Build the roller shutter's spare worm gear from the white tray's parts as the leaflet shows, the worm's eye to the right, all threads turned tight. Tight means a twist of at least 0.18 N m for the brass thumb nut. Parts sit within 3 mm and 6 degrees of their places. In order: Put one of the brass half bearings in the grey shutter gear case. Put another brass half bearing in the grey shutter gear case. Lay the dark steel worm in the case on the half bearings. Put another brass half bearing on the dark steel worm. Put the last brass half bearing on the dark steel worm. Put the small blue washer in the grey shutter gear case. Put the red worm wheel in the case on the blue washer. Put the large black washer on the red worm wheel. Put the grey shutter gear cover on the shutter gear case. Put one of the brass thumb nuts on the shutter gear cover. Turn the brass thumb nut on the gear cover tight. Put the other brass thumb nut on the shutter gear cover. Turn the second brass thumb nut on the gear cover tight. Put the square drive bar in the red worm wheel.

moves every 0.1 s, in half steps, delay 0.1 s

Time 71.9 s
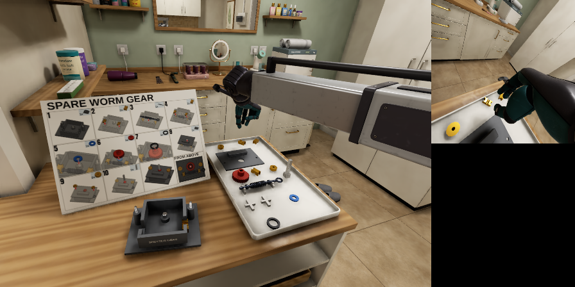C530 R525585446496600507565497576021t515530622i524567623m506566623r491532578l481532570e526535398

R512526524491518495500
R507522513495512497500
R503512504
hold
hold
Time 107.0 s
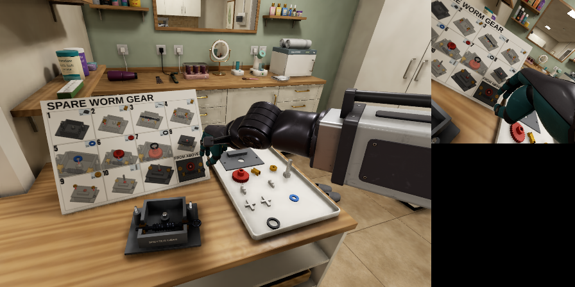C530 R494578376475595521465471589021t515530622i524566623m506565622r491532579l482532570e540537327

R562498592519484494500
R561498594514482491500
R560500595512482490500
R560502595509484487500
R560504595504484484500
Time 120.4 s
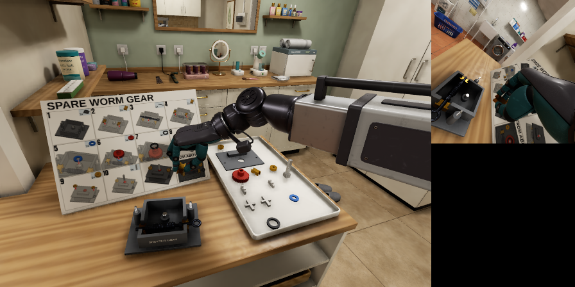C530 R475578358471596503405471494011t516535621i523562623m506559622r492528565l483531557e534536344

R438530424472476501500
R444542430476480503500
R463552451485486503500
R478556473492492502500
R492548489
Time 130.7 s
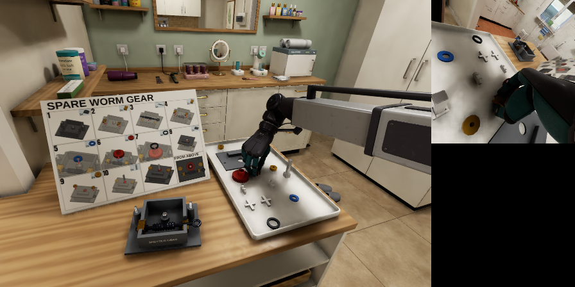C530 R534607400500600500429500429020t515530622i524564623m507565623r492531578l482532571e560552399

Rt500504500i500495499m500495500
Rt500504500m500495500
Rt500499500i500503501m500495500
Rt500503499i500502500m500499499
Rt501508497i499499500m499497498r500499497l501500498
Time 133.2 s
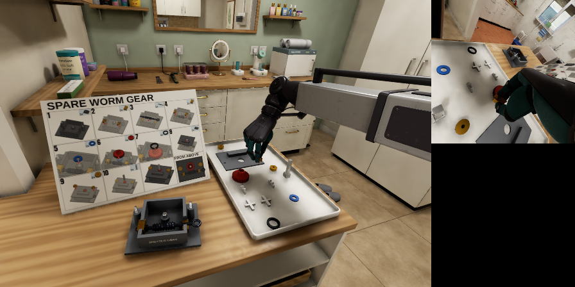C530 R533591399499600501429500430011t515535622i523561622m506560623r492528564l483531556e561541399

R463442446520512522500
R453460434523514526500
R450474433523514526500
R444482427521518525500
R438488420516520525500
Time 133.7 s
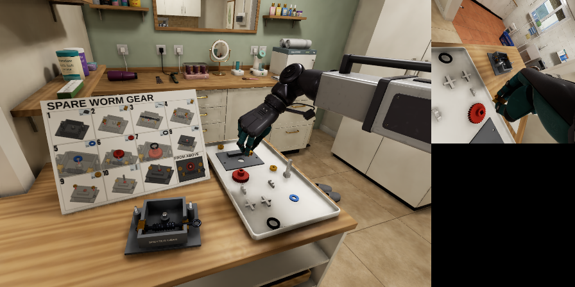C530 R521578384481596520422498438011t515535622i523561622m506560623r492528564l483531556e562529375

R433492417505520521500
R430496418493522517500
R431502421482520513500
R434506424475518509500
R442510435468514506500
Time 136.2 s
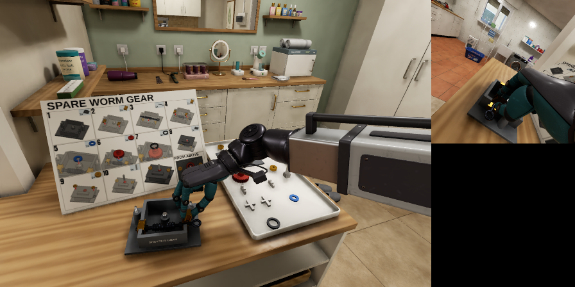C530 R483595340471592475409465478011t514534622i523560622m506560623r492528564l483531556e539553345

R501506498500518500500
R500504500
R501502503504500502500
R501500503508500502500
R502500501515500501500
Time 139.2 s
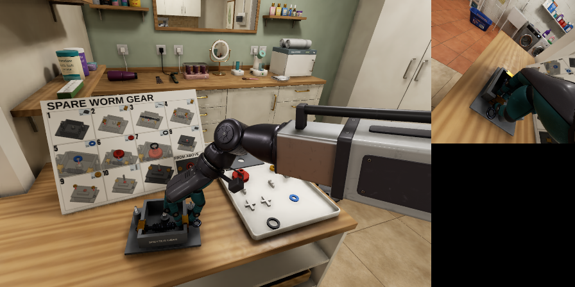C530 R481599339501600499402501483015t515532622i524562623m506562623r492528564l483531556e527545333

Rt500497500i500504500r500500503l500500503
Rr500501506l500500509
R501490503l500500507
R501478503r499502509l500501509
R502462501
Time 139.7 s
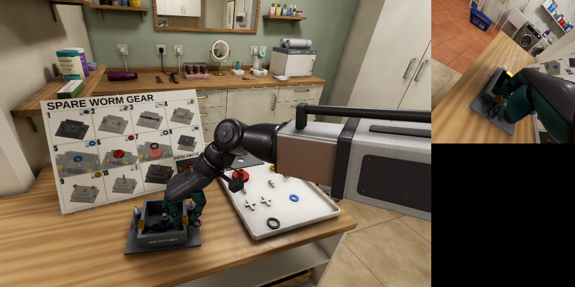C530 R481598339501600499402501483022t514529622i524566623m506566623r492529570l482530563e527544333

R502448501r499502505l500501505
R502450501r500501502
R501460503r500501502l500501502
R503476504l500501502
Rl500501502
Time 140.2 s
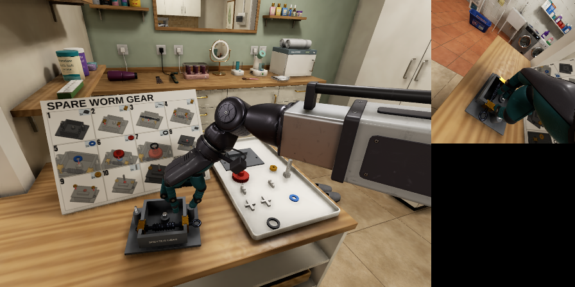C530 R481587339501600499402501483022t514529622i524566623m506566623r491531577l482531569e527535333

hold
hold
hold
R502498501
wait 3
Rt501498500i500503500m500499500
Rt500489502i498514500m499493497
Rt500476502i496526498m499481483
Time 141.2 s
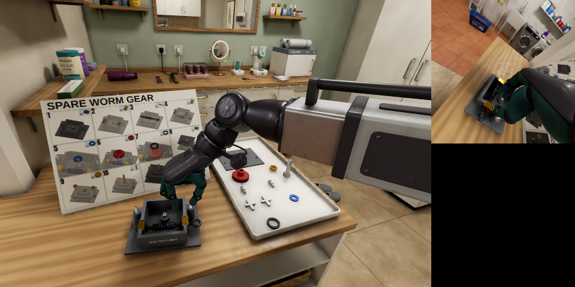C530 R481586339501600499402501483024t515528622i524568623m506565623r491532579l482532570e527534333

Rt500467500i493531496m499477474
Rt501474499i494524495m499480471
Rt501482497m499489482
Rt500492498m501495489
Ri499502499m501497494
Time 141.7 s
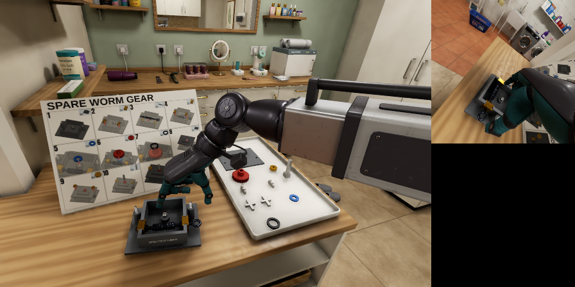C530 R481586339501600499402501483063t515493622i517602619m505538591r491532579l482532570e527534333

Rt500501500i499500500
R514498507t500505500i499497501
R531498514500498500500t500508500i499493502
R556496523500496500500t500510500i500491503
R578496532500494500500t500510499i500491502
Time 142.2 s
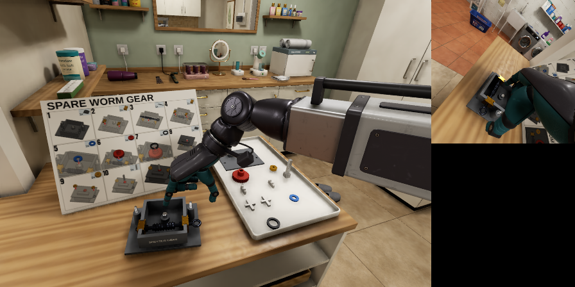C530 R485586341501600500402501482056t515497622i515599620m506536587r491532579l482532570e530534334

R592496540500492500500t500511492i500492500
R600496542500490500500t500511487i500491493
R602496543498488499500t500509487i500491488
R604498544498488499500t501509491i501490485
R604500544501486498500i501490489
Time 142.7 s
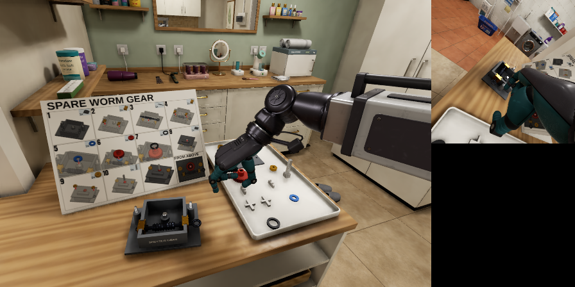C530 R510585351500600499404500473032t516513609i515584613m506536587r491532579l482532570e550533342

R604502544501486498500t501505497i501494494
R604504544499486497500t500505497i500496498
R604506544499488497500t500504498i500496500
R604512544501488498500t500502500i501497500r500500499
R604516544501488498500t500501500i500499500
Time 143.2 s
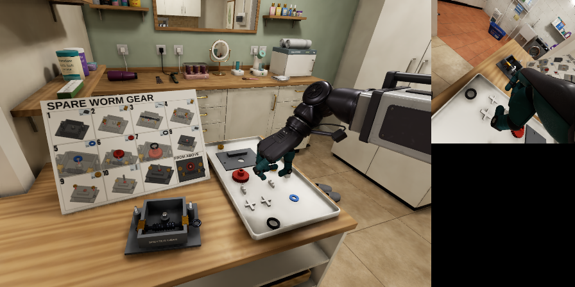C530 R538586363499600500408499462018t517522605i517574605m506536587r491532579l482532570e571534353

R592524540498490499500
R577534534499492497500i500499500
R553536524499494497500i500499500
R527532512
R511520506501498498500
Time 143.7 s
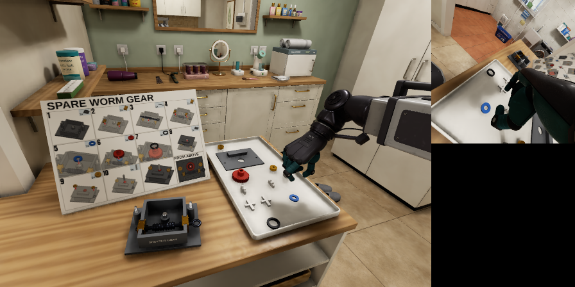C530 R557594371499600500411499455017t517522605i517573605m506536587r491532578l482532570e588540363

hold
hold
R501500503
hold
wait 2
R504514502
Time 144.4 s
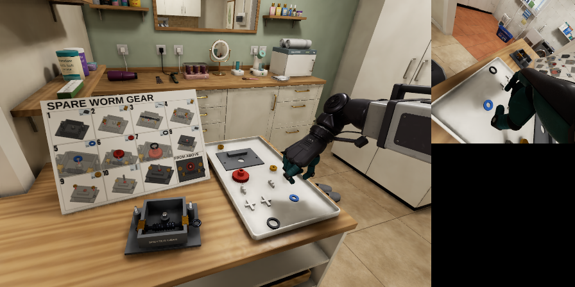C530 R558595371500600500411500455017t517522605i517573605m506536587r491532578l482532570e588542363

R504532500
R504548500
R504556500
R504550502
R502538501
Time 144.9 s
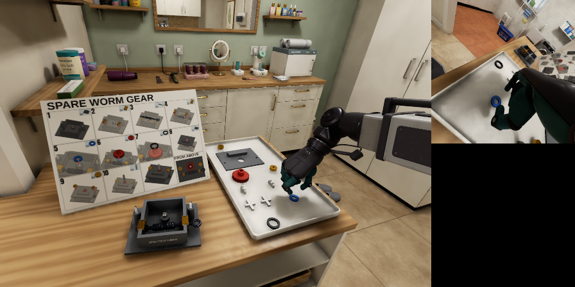C530 R558606371500600500411500455017t517522605i517573605m506536587r491532578l482532570e588549364

R502526501
R502518501
hold
hold
Rt500501499i500498500
Rt501504499i501495500
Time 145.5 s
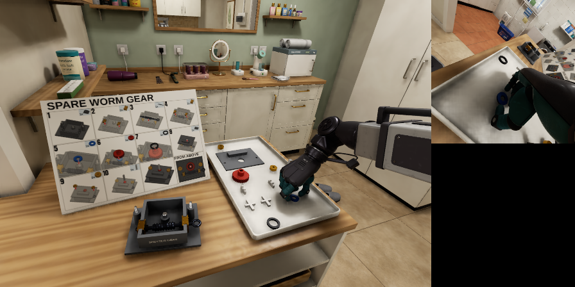C530 R558612371500600500411500455017t517522605i517573605m506536587r491532578l482532570e588555364

Rt501505499
Rt501504500i501495500
Ri500495500
Rt500502500i500495499
Rt500502500i500495499
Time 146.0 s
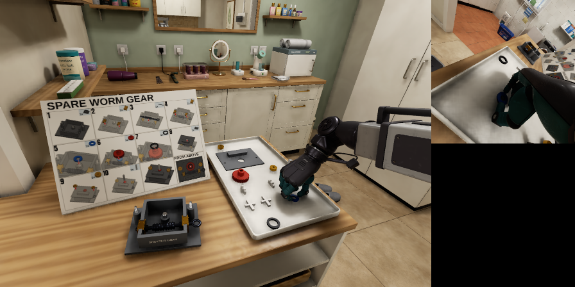C530 R558612371500600500411500455009t518527604i518566605m506536587r491532578l482532570e588555364

Ri501495499
Rt500500499i500499499
Rt500502499i500497499m500499496r500499496l501499497
Ri500498499m500498496l502499496
R504498502t500504499i501496499m500498496r500499496
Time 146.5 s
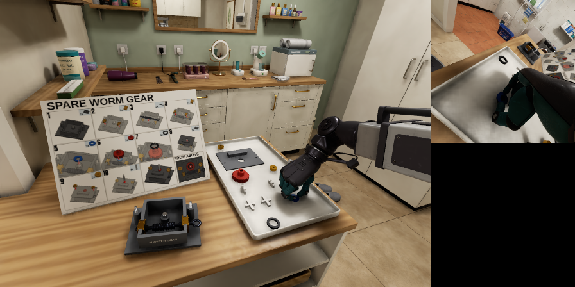C530 R558612371500600500411500455006t518528604i518564604m506535585r491531577l482532569e588555364

R502494501m500498496r500499496l501499496
R502488501i501495498m500498496r500499496l501499496
R502482501m500499496r500499496
R502480501m500499496r500499496l501500497
R502482501r500499496
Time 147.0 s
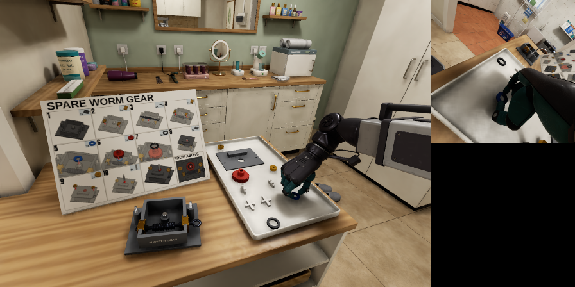C530 R558609371500600500411500455004t518529605i518564605m506533579r492530572l483530563e588553364

R502488501m500500497r500499496
hold
hold
hold
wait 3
R503480504
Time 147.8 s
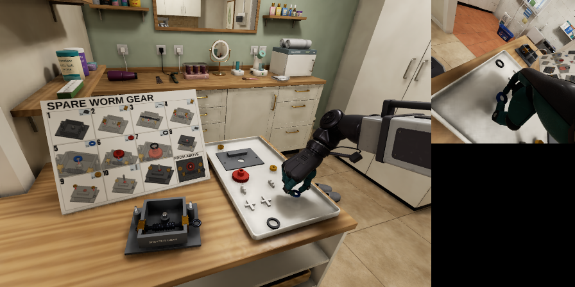C530 R558607371500600500411500455004t518529605i518564605m507533575r492529569l483530560e588551363

R501458503
R497436501500502500500t500503499i500496499m500500499r500500497l500501500
R488422496500504500500t500503499
R460424490498510499500t500502501i500499501m500504512r499503510l499502511
R450448487498512499500t500504501i501496500
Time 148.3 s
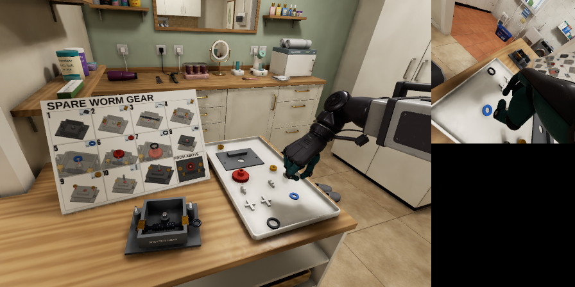C530 R556592370500600501410501457000t518534603i519558603m507533575r492529568l483531560e587540362

R472478494t500504501
Rt500505500i501496499
Rt500504500i500497499
R505504503t500498500i499506501
R510512507500498500500t500493501i498510502
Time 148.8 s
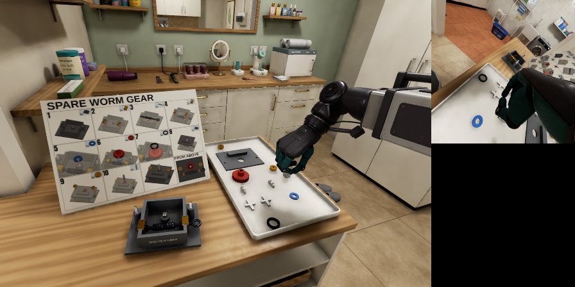C530 R550587369501600500408501461000t518539604i520554603m507536587r491532579l482532570e583535360

R515522510500494500500t500490500i498513502
R520532513499492502500t499490501i498512501
R522534514499492502500t499490501i499511501
R518524514t499492501
R511514508500496500500t500495500
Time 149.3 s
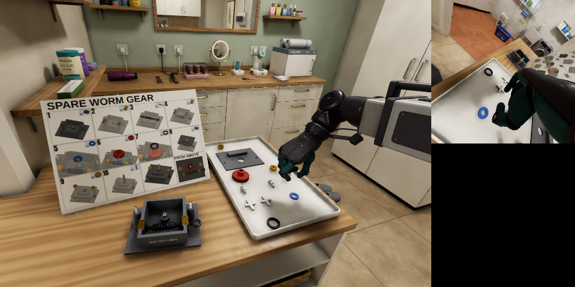C530 R554594371500600500410500456011t517527605i517570605m507537587r491532579l482532570e585540363

R507506504t500498499
R504502502
hold
hold
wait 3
R502486501
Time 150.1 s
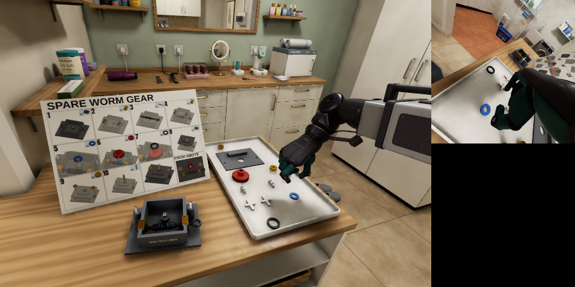C530 R555596372500600500411500455017t517522604i517573605m507537587r491532579l482532570e586542365

R504474502
R513466505
R522468505
R520498506
R514530503
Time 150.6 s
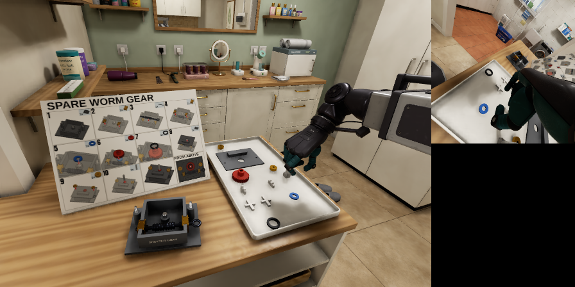C530 R558589373500600500411500455018t517522604i517573605m507537587r491532579l482532570e588537365

R508536502
R504524502
hold
R502502501
hold
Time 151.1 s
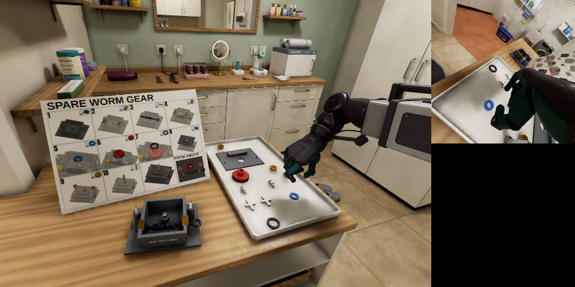C530 R559596373500600500411500455018t517522604i517573605m507537587r491532579l482532570e589542365

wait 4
R503514504
R503532504
R502548501
R502556501
R502550501
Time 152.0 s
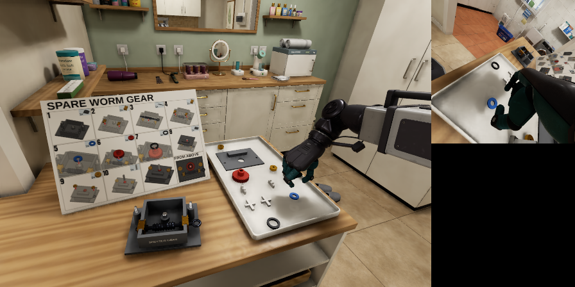C530 R559600373500600500411500455018t517522604i517573605m507537587r491532579l482532570e589547366

R504538502
R502524501
R502516501
R502508501
hold
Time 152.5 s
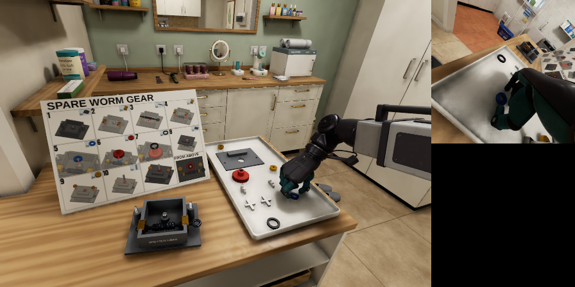C530 R559611373500600500411500455018t517522604i517573605m507537587r491532579l482532570e589555366

Rt500501500i500498500
Rt500505500i500495500
Ri500495500
Ri500495500
Rt501502500i501495500
Rt501502500i501495499
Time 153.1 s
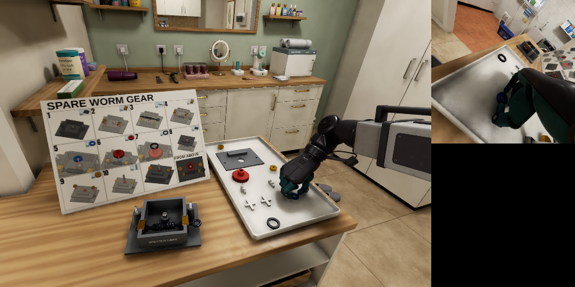C530 R559612373500600500411500455011t517527604i517568606m507537587r491532579l482532570e589555366

Ri501495499
Rt500503500i501495499
Rt500499499i500499499
Rt500502498i500497498m500499497r501499496l501500498
Rm500498496l501499496
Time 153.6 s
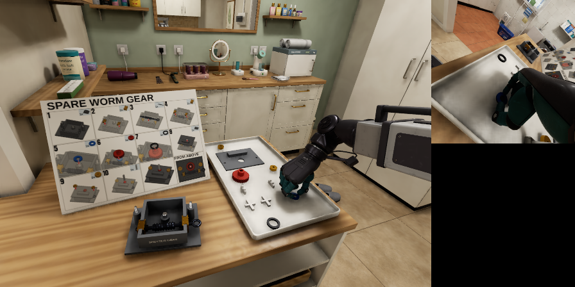C530 R559612373500600500411500455007t518528605i519563605m507537587r491532579l482532570e589555366

R502496501t500504499i500496499m500498496r500499496
R502492501m500498496r500499496l501499496
R502488501m500498496r500499496l501499496
R502484501m500498496r500499496
R502480501i501495497m500499496r500499496l501500497
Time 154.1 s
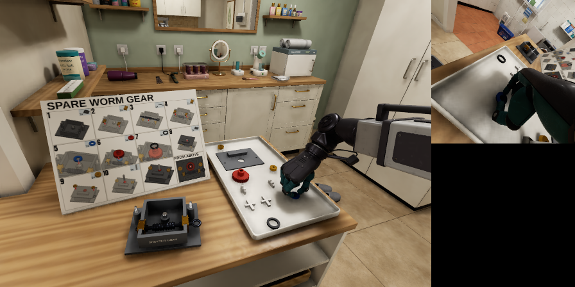C530 R559610373500600500411500455004t518530604i518564605m507534581r492530574l483531565e589554366

R504480502m500499496r500499496
R503488504
Rt499502498m500500497r500499496l500500499
R502500501
hold
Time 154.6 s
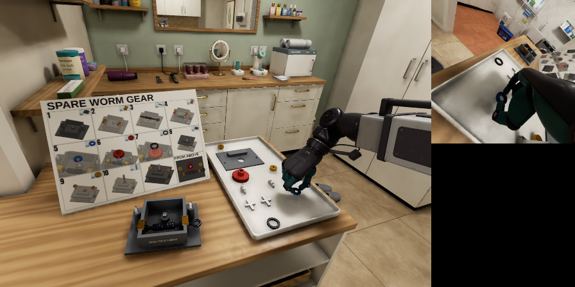C530 R559606373500600500411500455003t518530605i518564605m507533576r492529569l483531561e589551366

hold
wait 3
R502482501
R502458501
R496434500500502500500
R485420499500504500500
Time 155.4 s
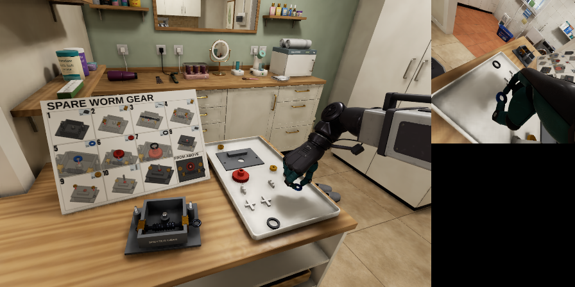C530 R559602373500600500411500455003t518530604i518564605m507533575r492529568l483530560e589547366

R458424489500510500500
R429438480498516499500
R408456474498522499500
R399470473499526497500
R397480473499528497500
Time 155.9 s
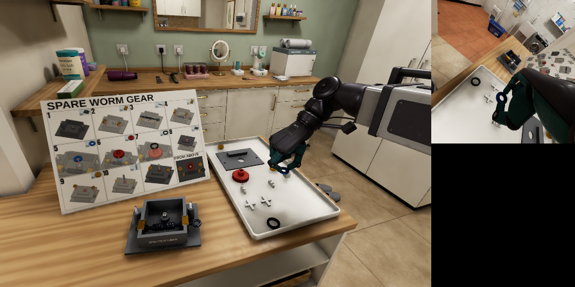C530 R542584368502600499405502468003t518530604i518564605m507533575r492529568l483530560e578532359

R397486473498532499500
R398490471500534500500
R395494472501534498500
R395498472501534498500
R395502472501534498500
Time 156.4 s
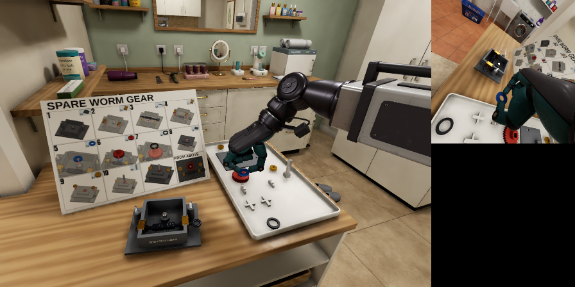C530 R514581360506600498400506497003t518530604i518564605m507533575r492529568l483530560e556529347

R395506472501532498500
R393510471501532498500
R395514472503530499500
R398520471503528499500
R401530473501524498500
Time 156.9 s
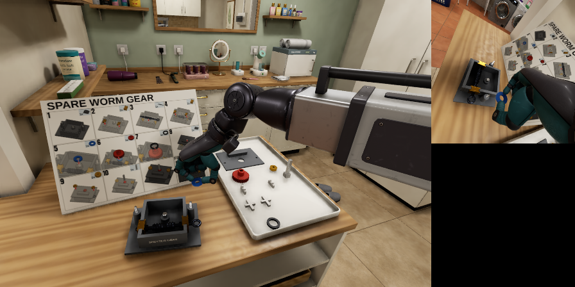C530 R485584351509600496404510526003t518530604i518564605m507533575r492529568l483530560e531530336

R409542475501520498500
R437552482502516501500
R464556490502510501500t498501498m500500499r500501498
R486546497
R497532501
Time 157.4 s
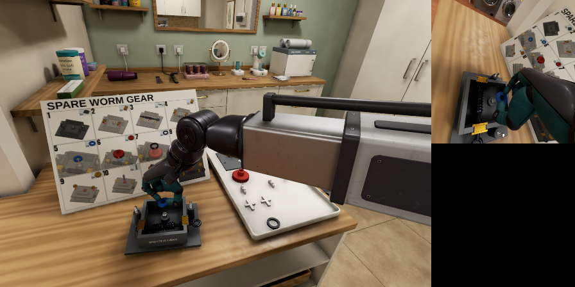C530 R467596346510599495409511540004t518530604i518564605m507533574r492529568l483531560e511539328

R504516502
hold
hold
hold
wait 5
R501508503
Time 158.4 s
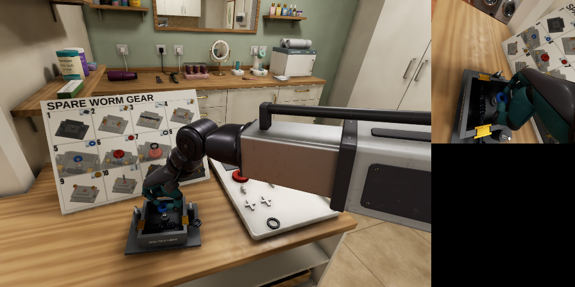C530 R467599346510599496409511540004t517529604i518564605m507533574r492529567l483531560e511543328

R503518504
R503518504
R503514504
R502510501499502502500
R502506501499506502500
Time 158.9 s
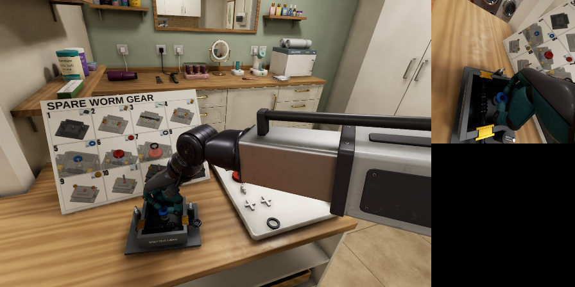C530 R467603347510599496409511540004t517529604i518564605m507533574r492529567l483531560e511546329

R502504501500518500500
R502504501500532500500
R502504501500536500500
R504502502500534500500
R504504502
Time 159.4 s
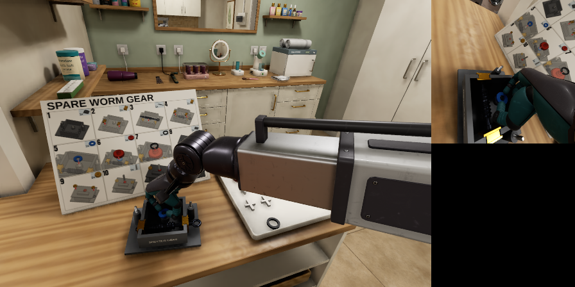C530 R467605346508599493419510557004t517529604i518564605m507533574r492529567l483531560e510548325

R502504501502500501500
hold
R502500501
hold
hold
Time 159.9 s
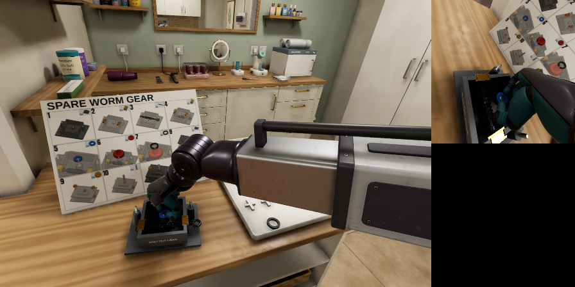C530 R467606346507600494423510563004t517529604i518564605m507533574r492529567l483531560e510548324

R502500501498500499500t500501500i501497499r500500499
Rt501500500i500499500r500500501
Rt500499500i500501500r499500500
Rr500500499
Rt500498500i500502500r500500499
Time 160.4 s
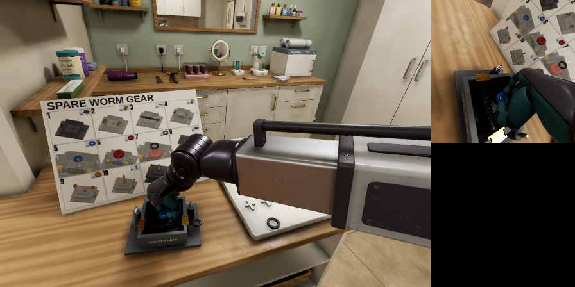C530 R467606346508599493423510562004t517529604i518564605m507533574r492529568l483531560e509548324

Rt500498500
Rt499495500i499505500m500500501r499500500
Rt499494502i499507500m500502505r500500503l500501505
Rt500495501m500503508r500500505l500501506
Ri499505500m499502509r500500505l500501504
Rt501501499m499503508r499500504l500501502
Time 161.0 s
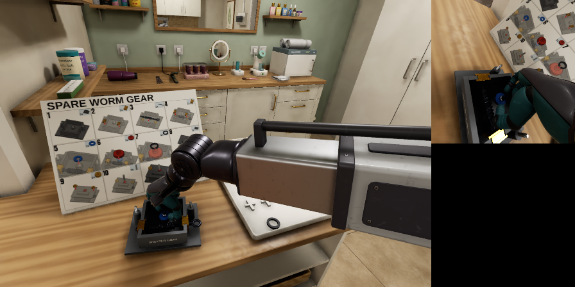C530 R467606346508599493423510562013t516523605i518569605m507533576r492529570l482531562e510548323

Ri499502500m499503508r499501503l500501502
Ri499502501m500504509r500501503l500501502
Rm500505510l500501503
Rm500506508r500501502l500500504
Rm499505506
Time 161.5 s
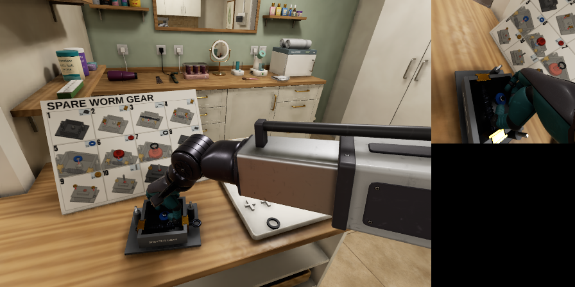C530 R467605346508600494422510562016t517523604i517573605m506536589r492530576l482532567e510548323

Rm499503503l500500502
Rl500500501
Rm500502500
R503498504m500501499
R503488504
R501472503m500499499
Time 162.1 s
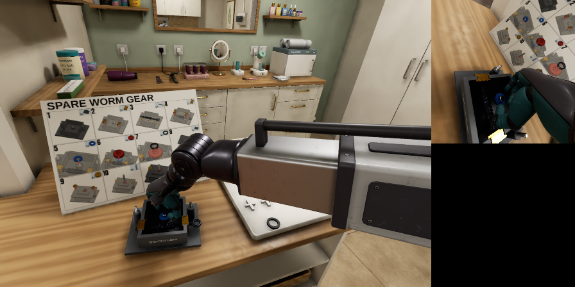C530 R467605346508600494422510562018t517523604i517573605m506540592r491531578l482532570e510548323

R501458503i500499500m500498497
R508444506503504504500i500498500m501496495
R521434516507510508500
R534440525510516515500m500498498
R542458531514520521500m500499499
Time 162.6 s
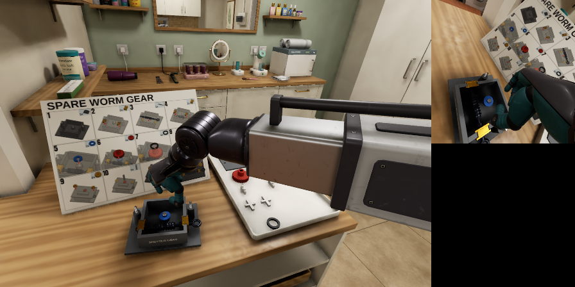C530 R470591349503600496426505567016t517523604i517572606m507537587r491531578l482532570e513538323

R547474536516522525500
R550484538516524525500
R550490538513526523500
R552494539512528520500
R554496542507532517500
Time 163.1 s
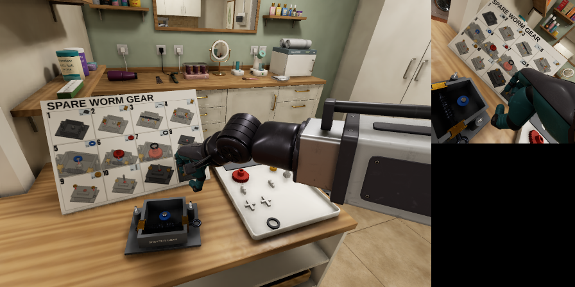C530 R482585359483598511444481581016t517523604i517572606m506536587r491531578l482532570e529538320

R555496545502534513500
R556498548500536509500
R554500547497536505500
R553502549495536502500
R555502550492538498500
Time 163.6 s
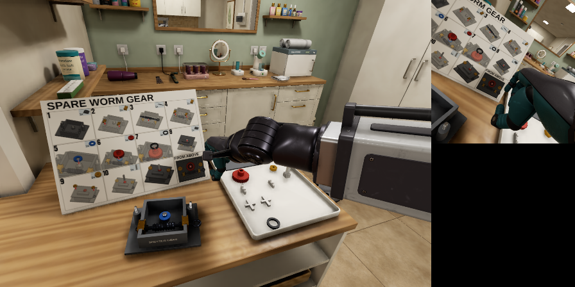C530 R496585371478596518474477594016t517523604i517572606m506536587r491531578l482532570e538540322

R553502549489536494500
R552504548485534490500
R551508549482532486500
R553508550482530483500
R551510549483526484500
